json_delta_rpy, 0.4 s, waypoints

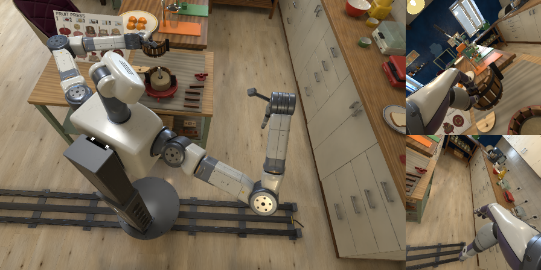R 376 -459 1286, 0 0 -100, 100 0 0, 96, tips 15 -12 123, 21 106 124, 4 106 125, -13 107 122, -28 104 102. L 620 302 1122, 34 9 -94, -89 -29 -35, 3, tips 15 -38 124, 23 -56 126, 7 -56 125, -10 -43 56, -22 -41 51. Base. Camera -256 -434 2023, 48 18 -86, 47 -88 8

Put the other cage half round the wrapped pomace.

{"right": {"position": {"x": -1.0, "y": -0.4, "z": 0.0}, "rotation": {"roll": 0.0, "pitch": -0.2, "yaw": 0.0}}, "left": {"position": {"x": -0.6, "y": -0.5, "z": 1.3}, "rotation": {"roll": 0.1, "pitch": -0.1, "yaw": 0.0}, "grip": 0.00, "thumb": {"thumb_x": 2.3, "thumb_y": -20.3, "thumb_z": -8.1}, "index": {"index_x": -2.5, "index_y": 12.6, "index_z": -5.1}, "middle": {"middle_x": -1.6, "middle_y": 10.6, "middle_z": -5.0}, "ring": {"ring_x": -0.2, "ring_y": -0.3, "ring_z": -0.4}, "little": {"little_x": 0.7, "little_y": 0.8, "little_z": 0.7}}, "base": {"forward": 0.1, "left": 0.5, "turn_left": 13.5}}
